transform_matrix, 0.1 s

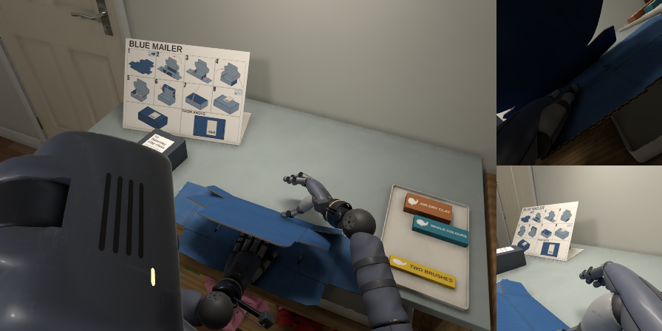R 606 -36 863, -2 74 -68, 90 31 31, 89, tips 23 2 125, 21 106 124, 4 106 125, -13 107 122, -28 104 102. L 437 -15 746, 45 0 -89, -89 -1 -45, 29, tips 56 -104 75, 27 -142 98, 4 -152 103, -18 -143 99, -40 -123 85. Base. Camera -27 -184 1601, 67 28 -69, 40 -92 1
right matrix: -0.438 0.899 -0.016 0.606 0.602 0.306 0.738 -0.036 0.668 0.313 -0.675 0.863; gripper: 0.089; thumb: 0.023 0.002 0.125; index: 0.021 0.106 0.124; middle: 0.004 0.106 0.125; ring: -0.013 0.107 0.122; little: -0.028 0.104 0.102
left matrix: 0.008 -0.891 0.453 0.437 -1.000 -0.008 0.002 -0.015 0.002 -0.453 -0.891 0.746; gripper: 0.029; thumb: 0.056 -0.104 0.075; index: 0.027 -0.142 0.098; middle: 0.004 -0.152 0.103; ring: -0.018 -0.143 0.099; little: -0.040 -0.123 0.085
base: 0.000 0.000 0.000

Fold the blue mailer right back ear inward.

right matrix: -0.439 0.898 -0.015 0.606 0.612 0.311 0.727 -0.036 0.658 0.310 -0.686 0.853; gripper: 0.096; thumb: 0.011 -0.007 0.123
left matrix: 0.003 -0.913 0.408 0.436 -1.000 -0.002 0.004 -0.014 -0.003 -0.408 -0.913 0.737; gripper: 0.014; thumb: 0.055 -0.104 0.074; index: 0.027 -0.138 0.102; middle: 0.004 -0.146 0.109; ring: -0.017 -0.139 0.103
